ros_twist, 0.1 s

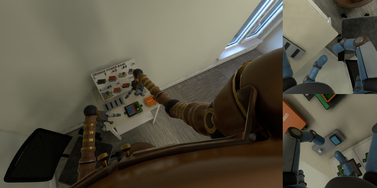R 665 -225 51, -1 -1 -100, 98 18 -1, 43, tips 0 -31 162, 144 0 160, 0 31 162, -146 0 158. L 461 167 102, 1 0 -100, -100 -9 -1, 26, tips 0 23 163, 146 0 157, 0 -23 163, -146 0 158. Base. Camera 97 -25 1086, 45 -18 -87, -37 -93 0

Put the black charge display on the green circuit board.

right_twist: {linear: {x: 0.022, y: 0.045, z: -0.009}, angular: {x: -0.03, y: 0.01, z: -0.21}}
right_gripper: {position: 0.043}
right_thumb: {thumb_x: 0.000, thumb_y: 0.000, thumb_z: 0.000}
right_index: {index_x: 0.000, index_y: 0.000, index_z: 0.000}
right_middle: {middle_x: 0.000, middle_y: 0.000, middle_z: 0.000}
right_ring: {ring_x: 0.000, ring_y: 0.000, ring_z: 0.000}
left_twist: {linear: {x: -0.038, y: 0.181, z: 0.021}, angular: {x: 0.00, y: 0.00, z: 0.00}}
left_gripper: {position: 0.026}
left_thumb: {thumb_x: 0.000, thumb_y: 0.000, thumb_z: 0.000}
left_index: {index_x: 0.000, index_y: 0.000, index_z: 0.000}
left_middle: {middle_x: 0.000, middle_y: 0.000, middle_z: 0.000}
left_ring: {ring_x: 0.000, ring_y: 0.000, ring_z: 0.000}
cmd_vel: {linear: {x: 0.000, y: 0.000}, angular: {z: 0.00}}
